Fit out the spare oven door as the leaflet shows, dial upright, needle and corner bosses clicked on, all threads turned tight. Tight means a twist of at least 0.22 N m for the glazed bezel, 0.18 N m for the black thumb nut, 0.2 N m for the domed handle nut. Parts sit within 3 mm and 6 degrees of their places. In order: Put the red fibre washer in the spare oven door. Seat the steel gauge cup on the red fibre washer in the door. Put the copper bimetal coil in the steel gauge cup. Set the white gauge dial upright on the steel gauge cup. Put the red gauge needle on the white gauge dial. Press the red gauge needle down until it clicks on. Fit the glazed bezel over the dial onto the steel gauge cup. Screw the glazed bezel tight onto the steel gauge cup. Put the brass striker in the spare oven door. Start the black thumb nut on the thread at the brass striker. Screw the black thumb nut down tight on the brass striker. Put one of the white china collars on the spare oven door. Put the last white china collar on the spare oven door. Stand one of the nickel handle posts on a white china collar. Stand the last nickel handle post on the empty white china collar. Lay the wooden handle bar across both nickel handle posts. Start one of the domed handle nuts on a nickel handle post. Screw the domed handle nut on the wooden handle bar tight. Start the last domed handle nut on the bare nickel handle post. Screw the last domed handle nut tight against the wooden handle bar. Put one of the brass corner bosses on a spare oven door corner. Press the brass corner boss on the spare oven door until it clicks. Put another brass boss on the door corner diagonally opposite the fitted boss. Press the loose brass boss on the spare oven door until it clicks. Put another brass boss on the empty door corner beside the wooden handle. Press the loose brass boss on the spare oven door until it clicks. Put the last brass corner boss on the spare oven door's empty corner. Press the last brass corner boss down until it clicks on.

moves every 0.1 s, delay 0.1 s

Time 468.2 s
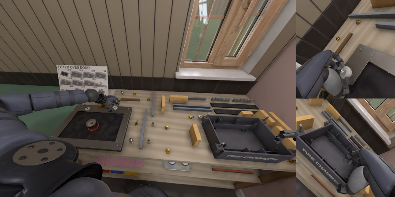C542 R641604286500600500485500599063t515508624i523586626m506586625r490540566l479539560e632563185 L442636372500600500452500413016t517475607i518433608m506455562r490457556l478458551e380555298 E526542

L500506500
L500505499
L500505500
L500506500
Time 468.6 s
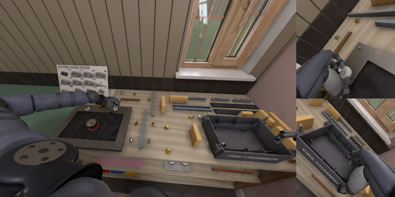C542 R641604286500600500485500599063t515508624i523586626m506586625r490540566l479539560e632563185 L442638372500600500452500413016t517475606i518433608m506455562r490457556l478458551e380556298 E526542

L500506500
L500505500
L500505500
L500506500
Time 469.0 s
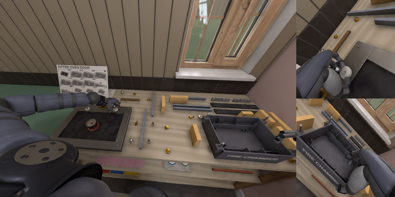C542 R641604286500600500485500599063t515508624i523586626m506586625r490540566l479539560e632563185 L442641372500600500452500413016t517475607i518433608m506455562r490457556l478458551e381557299 E526542

L500506500
L500506500
L500504499
L500502499
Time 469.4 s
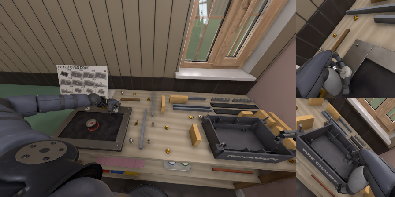C542 R641604286500600500485500599063t515508624i523586626m506586625r490540566l479539560e632563185 L442644372500600500452500413016t517475607i518433608m506455562r490457556l478458551e381558300 E526542

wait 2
L500500500
Lt499498500
Lt500499500i500502499
Lt500501500i500499500
